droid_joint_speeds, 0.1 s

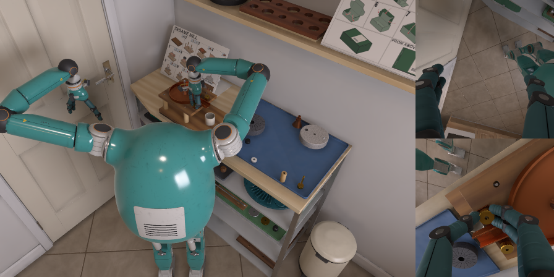R joints 108 54 -85 104 -74 82 -131, 430 -96 145, 0 0 -100, 92 38 0, 15, tips 0 -15 145, 12 15 146, -12 18 146. L joints 80 121 -50 131 -57 94 -74, 251 378 239, 0 -1 -100, -35 -94 1, 126, tips 0 75 145, 12 -74 147, -12 -74 147. Torso joints 481. Base. Camera -796 -186 1198, 69 2 -73, 2 -100 0

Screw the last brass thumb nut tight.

[0.17, 0.00, -0.21, 0.02, 0.09, -0.15, 2.00, 1.00, 0.000, 0.000, 0.000, 0.000, 0.000, 0.000, 0.000, 0.000, 0.000, 0.01, 0.00, 0.02, 0.01, 0.01, 0.01, 0.01, 0.00, 0.000, 0.000, 0.000, 0.000, 0.000, 0.000, 0.000, 0.000, 0.000, -0.002, 0.000, 0.000, 0.00]
